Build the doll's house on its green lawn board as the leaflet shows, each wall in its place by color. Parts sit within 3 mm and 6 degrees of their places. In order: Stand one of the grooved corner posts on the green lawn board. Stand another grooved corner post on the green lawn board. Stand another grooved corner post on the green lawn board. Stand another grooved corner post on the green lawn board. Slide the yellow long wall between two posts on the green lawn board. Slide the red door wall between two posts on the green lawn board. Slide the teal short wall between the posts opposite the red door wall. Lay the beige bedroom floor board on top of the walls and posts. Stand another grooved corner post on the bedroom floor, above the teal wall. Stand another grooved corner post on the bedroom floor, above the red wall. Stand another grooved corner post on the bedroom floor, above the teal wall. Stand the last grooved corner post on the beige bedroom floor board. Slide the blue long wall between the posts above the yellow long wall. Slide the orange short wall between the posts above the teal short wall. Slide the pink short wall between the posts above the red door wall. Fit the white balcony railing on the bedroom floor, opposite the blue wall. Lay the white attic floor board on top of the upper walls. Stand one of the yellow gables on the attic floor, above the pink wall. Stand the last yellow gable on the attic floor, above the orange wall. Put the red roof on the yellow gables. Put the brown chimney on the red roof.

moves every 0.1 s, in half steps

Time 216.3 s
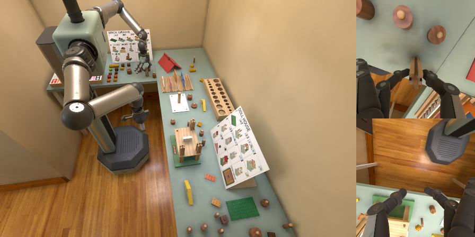C551 R448707406500600500460500592037t500471645i523602629m500526647r477601631e412612348 L429736597500600501586499550021t500521645i523401632m500482647r477401632e384617633

Lt500478490i500505504m500534482r500506505
Lt500478490i500505504r500506505
L498494499t500478490i500504503m500533482r500506505
L501468498i500503502m500533482r500505504
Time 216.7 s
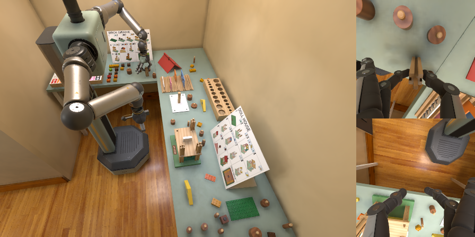C551 R448707406500600500460500592037t500471645i523602629m500526647r477601631e412612348 L429735597500600501586499550018t500519644i523409639m500484646r477408638e384617633

L506442492500504500500t500477490m500534482r500504503
L521434468500516500500i500501500m500535481
L542438444500530500500
L556448429500540500500
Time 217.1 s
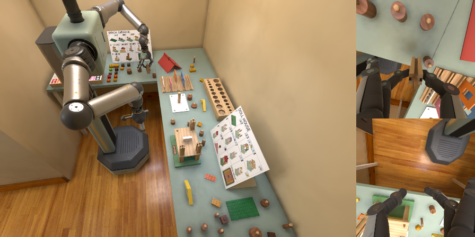C551 R448707406500600500460500592037t500471645i523602629m500526647r477601631e412612348 L436722588501600500593499536018t500519644i523415643m500484646r477410640e387614632

L561456422502546501500
L558460423502548501500
L555460426500548500500
L546462426500546500500
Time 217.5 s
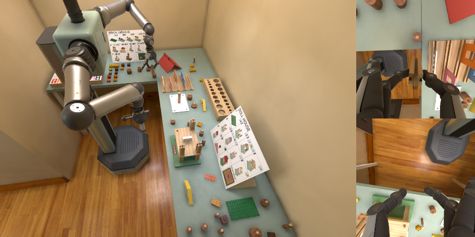C551 R448707406500600500460500592037t500471645i523602629m500526647r477601631e412612348 L449713572501600500600499501018t500519644i523416643m500484646r477410640e407611625

L540462426500548500500
L534464425500548500500e572474451
L526464426500546500500
L520464426500546500500
